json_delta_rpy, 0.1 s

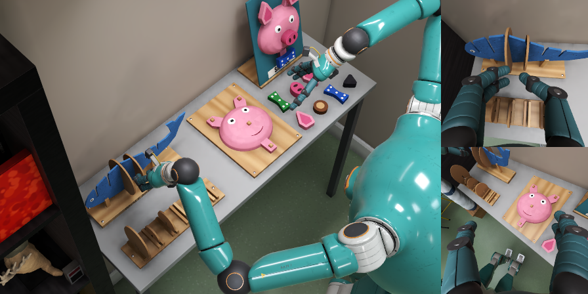R 430 -154 285, 53 40 -75, 37 -90 -22, 126, tips 0 -75 146, 12 74 147, -12 74 147. L 704 253 185, 65 -12 -75, -27 -96 -8, 15, tips 0 16 145, 12 -16 146, -12 -16 147. Base. Camera 77 1021 1778, 25 -50 -83, -89 -46 0

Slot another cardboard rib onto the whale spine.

{"left": {"position": {"x": -22.3, "y": -5.6, "z": -7.6}}}
